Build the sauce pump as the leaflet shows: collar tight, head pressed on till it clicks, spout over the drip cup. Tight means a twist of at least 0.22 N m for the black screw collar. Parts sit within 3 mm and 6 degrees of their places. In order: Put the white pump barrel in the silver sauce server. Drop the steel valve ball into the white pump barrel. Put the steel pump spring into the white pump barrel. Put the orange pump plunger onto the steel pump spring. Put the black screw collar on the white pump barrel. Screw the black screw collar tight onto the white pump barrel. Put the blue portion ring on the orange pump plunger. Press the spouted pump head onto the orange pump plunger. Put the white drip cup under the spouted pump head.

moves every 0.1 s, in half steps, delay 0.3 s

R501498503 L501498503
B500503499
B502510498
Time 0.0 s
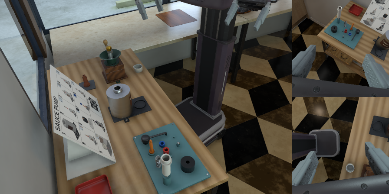C540 R505597509529593477429505430094e510489558 L579589442448564443428503569094e601485494

B504519496
B506529493
B507539491
B509547489
B510552488
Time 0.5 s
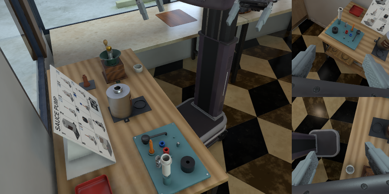C540 R507597504529593476428505431094e513489552 L580588437448564444428503570094e603485486

B511557487
B511561486
R499500502 B512563486
B512563486
B512561486
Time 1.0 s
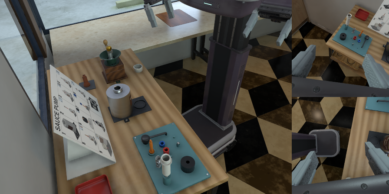C540 R517597479528593476425505434094e525489528 L587589409445564446432503573094e611485459

B511559486
B510554487
B509547489
L498496508 B508540491
B506532493
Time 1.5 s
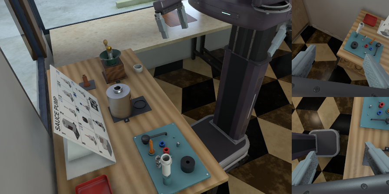C540 R526597452526593474421505438094e537489501 L592589378442564450436502577094e619485427

B504523495
B502512497
hold
hold
hold
